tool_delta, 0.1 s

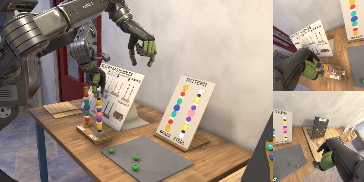R 20 148 864, -1 100 0, 97 1 -24, 20, tips 15 22 125, 15 72 125, 6 43 73, -10 40 66, -21 39 59. L -156 324 1096, 1 100 0, -36 0 -93, 21, tips 15 -22 125, 15 -72 126, 6 -44 74, -10 -40 66, -21 -39 60. Base. Camera 547, 0 27 96, 100 -2 0

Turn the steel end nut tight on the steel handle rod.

R499499499500500500500t500500500i500500500m500500500r500500500l500500500 L498502501500499486499t500500500i499500500m500500499r500500500l500500500 B500500500
